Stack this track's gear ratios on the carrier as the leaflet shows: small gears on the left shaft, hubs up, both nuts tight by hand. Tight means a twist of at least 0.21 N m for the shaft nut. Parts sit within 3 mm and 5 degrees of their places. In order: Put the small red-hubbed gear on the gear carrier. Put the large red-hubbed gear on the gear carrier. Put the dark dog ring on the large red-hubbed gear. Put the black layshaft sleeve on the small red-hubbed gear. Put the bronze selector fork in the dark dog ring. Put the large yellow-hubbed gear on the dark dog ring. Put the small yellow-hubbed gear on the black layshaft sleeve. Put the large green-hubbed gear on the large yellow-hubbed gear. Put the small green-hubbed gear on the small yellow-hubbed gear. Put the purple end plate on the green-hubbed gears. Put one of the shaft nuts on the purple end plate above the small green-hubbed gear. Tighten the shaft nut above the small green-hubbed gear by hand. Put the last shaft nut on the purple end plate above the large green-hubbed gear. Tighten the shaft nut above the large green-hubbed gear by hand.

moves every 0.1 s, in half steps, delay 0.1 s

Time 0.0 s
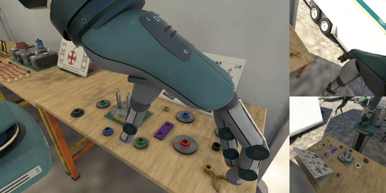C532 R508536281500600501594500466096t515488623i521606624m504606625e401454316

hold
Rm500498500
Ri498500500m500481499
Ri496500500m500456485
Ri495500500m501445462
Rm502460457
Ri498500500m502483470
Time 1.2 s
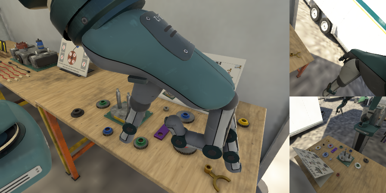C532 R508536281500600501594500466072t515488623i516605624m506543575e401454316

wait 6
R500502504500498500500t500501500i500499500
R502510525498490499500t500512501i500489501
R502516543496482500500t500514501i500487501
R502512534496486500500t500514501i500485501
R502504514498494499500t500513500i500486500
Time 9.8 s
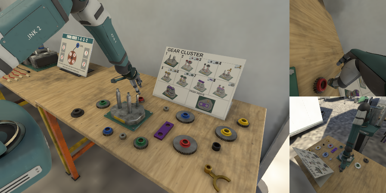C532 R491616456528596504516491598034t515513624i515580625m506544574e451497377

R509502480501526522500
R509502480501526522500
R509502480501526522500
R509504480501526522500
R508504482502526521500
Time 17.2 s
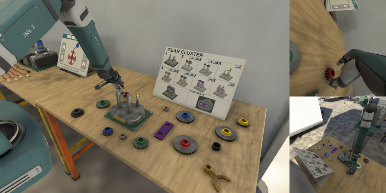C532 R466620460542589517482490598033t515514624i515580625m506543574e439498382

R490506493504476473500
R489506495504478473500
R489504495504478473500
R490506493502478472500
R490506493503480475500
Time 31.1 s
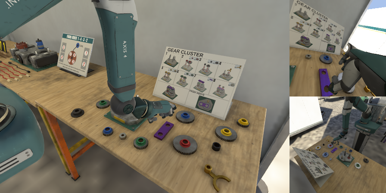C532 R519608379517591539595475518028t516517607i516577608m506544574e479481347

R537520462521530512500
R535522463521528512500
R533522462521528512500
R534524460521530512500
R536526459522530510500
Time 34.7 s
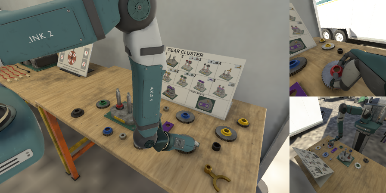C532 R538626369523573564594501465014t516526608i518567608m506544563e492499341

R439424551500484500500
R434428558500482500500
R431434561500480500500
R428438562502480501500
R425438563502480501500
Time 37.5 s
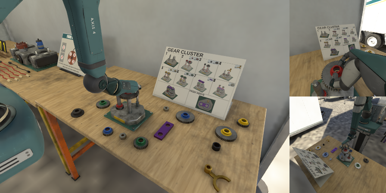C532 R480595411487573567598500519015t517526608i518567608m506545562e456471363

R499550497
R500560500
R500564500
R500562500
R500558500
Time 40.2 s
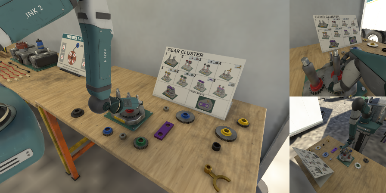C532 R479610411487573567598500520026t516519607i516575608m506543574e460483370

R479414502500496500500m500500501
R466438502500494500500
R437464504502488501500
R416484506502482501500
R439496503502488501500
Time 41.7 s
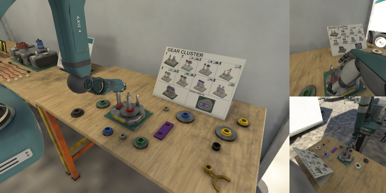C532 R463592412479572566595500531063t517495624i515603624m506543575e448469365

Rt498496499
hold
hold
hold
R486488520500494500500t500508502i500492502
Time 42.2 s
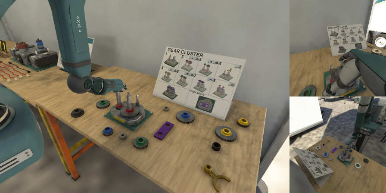C532 R463592412479572566595500531072t516488623i515606623m506543575e448469365

R470480541500488500500t500517502i500481502
R453492549502484501500
R440512550502482501500t500511500i500488500
R432532544502482501500t499508499
R425548529504482502500t499503499i499496500
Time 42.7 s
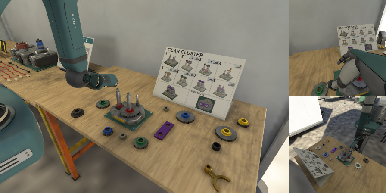C532 R450593424469571563590500544042t516507625i515585625m506543575e440470371

R422558513504482502500t500499500i500499500
R420560501502482501500t500506500i500493500m500500499
R423560487501484503500t500501500i500499500
R426560475501484503500t500508500i500493500m500500499
R429556463502486501500t500499500i500503500m500500501
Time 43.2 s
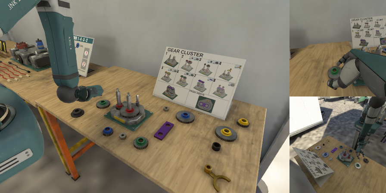C532 R431608423460570559583500556036t515511624i515581625m506543574e433484383

R435552455504486502500m500500501
R448542459502488501500
R464532468501492503500
R480516482
R492506494500498500500
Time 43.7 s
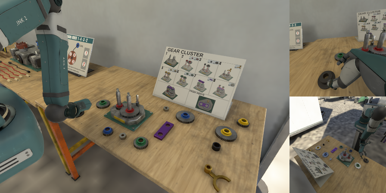C532 R417619413453568556576500564038t515510624i515583625m506543575e425502392

hold
hold
R488508512500496500500
R476518524499494502500
R472524527499492502500
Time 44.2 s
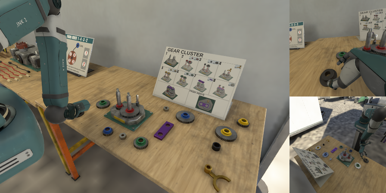C532 R415622416451568554574500567038t515510624i515583625m506543575e422504392

R476524524500494500500t500505500i500495500
R485522518500496500500t500506500m500500499
R491520509500498500500t500504500m500500499
R497512503t500506499i500494499
Rt500499500i500499500
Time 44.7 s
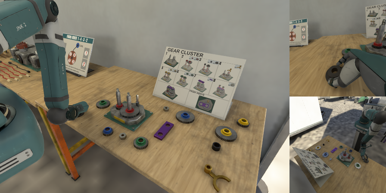C532 R411627420449568552572501569029t515516624i515577625m506543574e419508394

R500500500t500499500i500501500m500500501
Rt500503500i500496500
Rt500512498i501488498m500500498
Rt501519497i502481497m500500497
Rt501518496i502481496m500500497
Rt501519496i502480496m500500497
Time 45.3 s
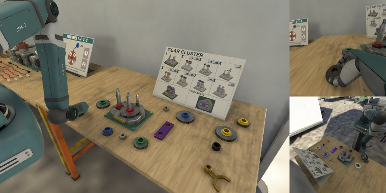C532 R411627420449568552572501569025t516519624i515574625m506543572e419508394

Rt501519496m500500497
Rm500500497
Rm500500497
hold
R509484500500502500500m500500497
R525456498500506500500
R546434497500512500500m500500497
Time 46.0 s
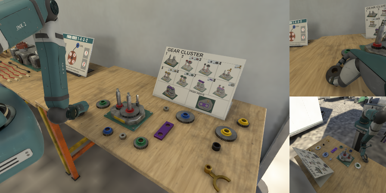C532 R413623420450568553573501568025t514519624i515574625m506543565e421504392

R567426493500518500500
R578426492500520500500
R583426492500522500500t503519496m500502499
R583428492500522500500
R584428490501522498500
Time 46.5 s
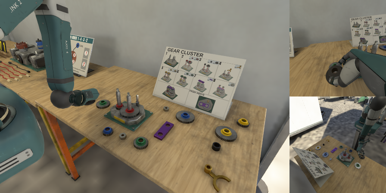C532 R434603418461569561585501553025t515519624i515574625m506545563e434482381

R585428488501522498500
R587428487500522500500
R588436485500524500500
R592452483500524500500
R599472481501524498500
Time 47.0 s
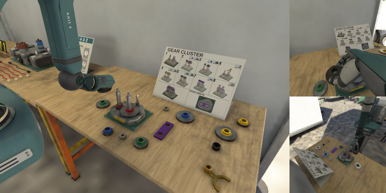C532 R457586415475569568594501534026t515519624i515574625m506545563e443464363

R604492479501526498500
R599504477500524500500
R581510478500520500500
R555506486501512498500
R526502492501506498500
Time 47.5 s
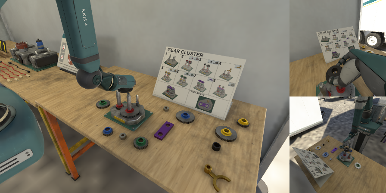C532 R480586410488568572599500516026t515519624i515574625m506545563e452465358

R508500497500502500500
hold
hold
R501518498
R500536496
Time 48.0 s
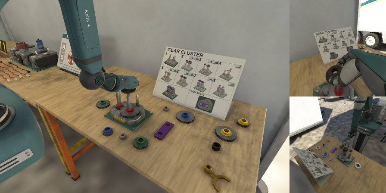C532 R480588410489568572599500515026t515519624i515574625m506545563e454467359

R501540498
R500538500
R499548497
R499560497
R502564501
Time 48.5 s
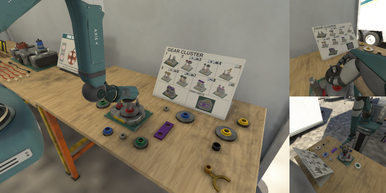C532 R480602409489568572599500515026t516519624i515574625m506545563e460480367

R500562500
R501548498
R501530498
R501512498
hold
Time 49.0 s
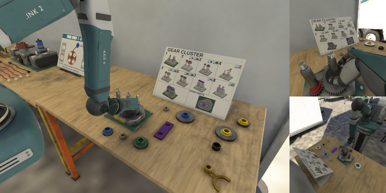C532 R480613409489568572599500515026t515519624i515574625m506545563e464491372

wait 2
R500500500t501515497i502486497
R500498500t500505499i500495499
Rt500499500i500501500
Rt500497500i500503500
Rt500495500i500505500
Rt500494500i500506500m500499505
Rt500496500m500498507
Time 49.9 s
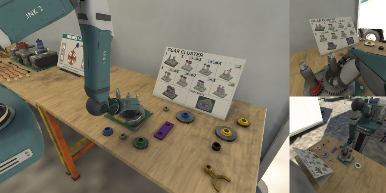C532 R480612409489568572599500515032t515515624i515578625m506545563e464491372

Rt500499500i500502500m500498507
Rm500500506
Rm500500504
Rm500500503
hold
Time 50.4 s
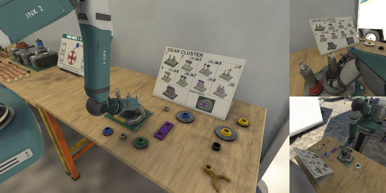C532 R480612409489568572599500515035t515512624i515581625m506543574e464491372

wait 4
R503500499
hold
hold
hold
R501466498t500502500i500498500
R503430497499500497500t501508500i501492500m500500499
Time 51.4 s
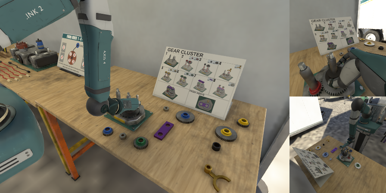C532 R481612409489568572599500515035t515512624i515581625m506543574e463488371

R508408497498498495500t500502500i500498500m500500501
R513406495494498493500t500510499i501491499m500500499
R526426492489494486500t500499500i500499500m500500501
R537454486483492479500t500505499i500493499m500500499
R548484482480492476500t500497500i500503500m500500501
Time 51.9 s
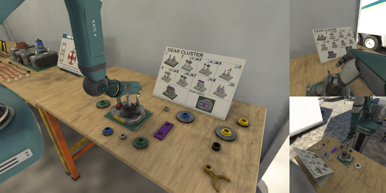C532 R485590407493574567598492518024t515519624i515574625m506543574e457467358

R553504480479490473500
R554516478477490474500t500497501
R555520477475490473500
R555522477475488473500
R555522477475488473500
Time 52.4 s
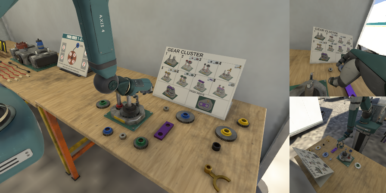C532 R500593401507586550591474531028t515517624i516576625m506543574e463470354

R554522474474488475500
R554520474474488475500
R554522474473488477500
R552522473473488477500
R552522473473488477500
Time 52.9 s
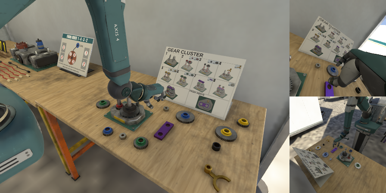C532 R515599394524593529579464549028t515517624i516576625m506543574e471475352

R555522472471488478500
R553524471471488478500
R551524470472488479500
R551524470472488479500
R551524470470488480500
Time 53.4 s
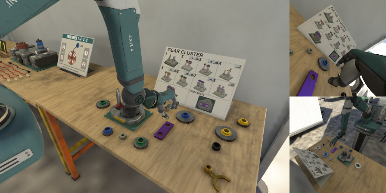C532 R530606386541591508565465567028t515517624i516576625m506543574e478482350

R552524469470488480500
R550524468470488480500
R550524468469488481500
R549524470469488481500
R550526468469488481500
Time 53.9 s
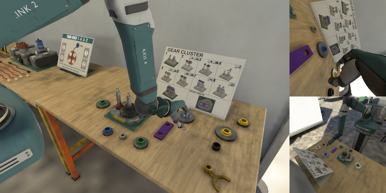C532 R544612377557581489550476583028t515517624i516576625m506543574e485489347

R548526467468488483500
R549528465468488483500
R546526466470488484500
R539522472475490487500
R530518478480492491500
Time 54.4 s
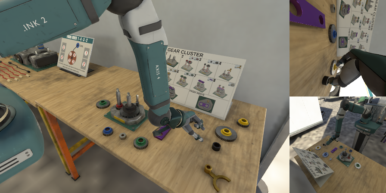C532 R558619368571566475537495593028t515517624i516576625m506543574e491499343

R517510488489496495500
R504502495
hold
hold
R514508493500502500500
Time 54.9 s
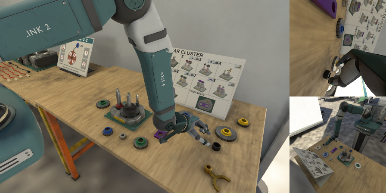C532 R561621365574562472535500594028t515517624i516576625m506543574e491500342

R529516489500504500500
R534522487500506500500
R530524487t500505500i500496501
R521522492500504500500
R511518496t500501500i500499500
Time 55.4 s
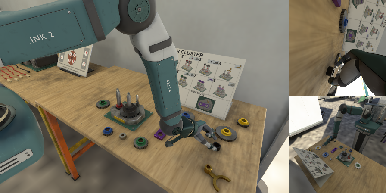C532 R567625362573562470538501593026t515518625i516575625m506543574e494506340

R503512497t500506499i500495499m500500499
Rt500501500i500498500m500501500
hold
Rt500503500i500496500
Rt500504500i500494500
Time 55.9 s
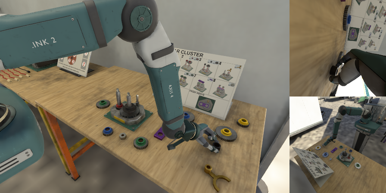C532 R569628362573562469539500592020t515523624i516571626m506544574e495509340

Rt500504500
Rt500501500i500499500
Rt500506499i500494498m500500499
Rt500511497i501488496m500500497
Rt501514496i502486496
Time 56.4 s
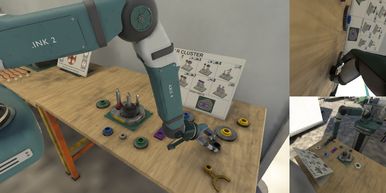C532 R569628362573562469539500592015t515525624i515567625m506544573e495509340

Rm500500497
Rt501515496i502487496m500500497
Rm500500497
Rm500500497
R499494502
R486474511500498500500m500500497
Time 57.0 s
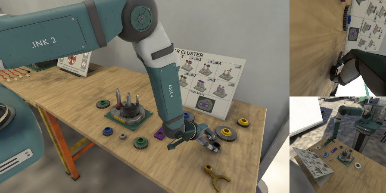C532 R569628362573562469539500592014t515526624i516566625m506544568e495508340

R469452523500494500500
R448444536500490500500m500500497
R433446546500488500500
R426448552500486500500m500501498
R425452554500484500500
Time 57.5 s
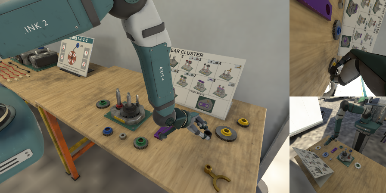C532 R556615371575562476531500595014t515526624i516566625m506544564e487493345

R422454555500484500500
R419456553500482500500
R417458552500482500500
R417460552500482500500
R415462551500480500500
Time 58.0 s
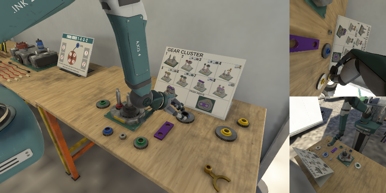C532 R535603386578562488515500599015t515526624i516566625m506545563e475480352

R413464550500480500500
R411466550500480500500
R410468549500478500500
R410470549500478500500
R409472546502478501500
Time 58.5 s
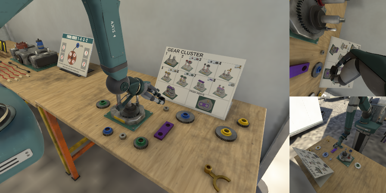C532 R511593399579561503496501600015t515526624i516566625m506545563e461470358

R407472545502478501500
R405474544500476500500
R403478544500476500500
R403484544500476500500
R402494541499476502500
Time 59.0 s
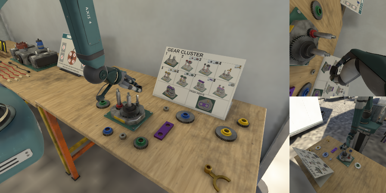C532 R489587410577561518477500597015t515526624i516566625m506545563e449465360

R403504539500476500500
R417508532500478500500
R438508525500484500500
R465504515
hold
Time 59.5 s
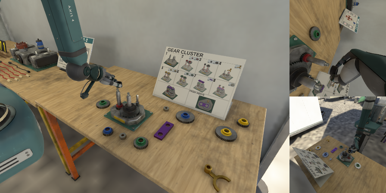C532 R466587420572561533458501591015t515526624i516566625m506545563e438464366

hold
R497500501500500500500
hold
hold
R500504500502498495500
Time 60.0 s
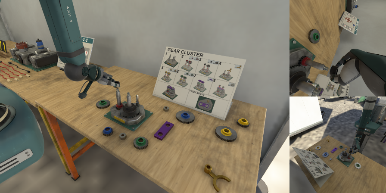C532 R465587420571561534457500590015t515526624i516566625m506545563e438464366

R499510497506496492500
R499514497507496490500
R498514499506494487500
R498518499506494487500
R499524497504496491500
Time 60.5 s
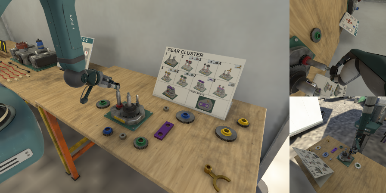C532 R465590420575553540453500588015t515526624i516566625m506545563e440471372

R501532498502498495500
R500538500
R500548500
R500558500
R498566499t503515497i501487497
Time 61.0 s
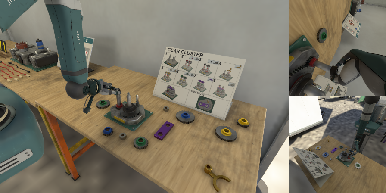C532 R465601420576550541452500588015t515526624i516566625m506545563e443484380

R498564499
R498548499
R498530499
R498514499
hold
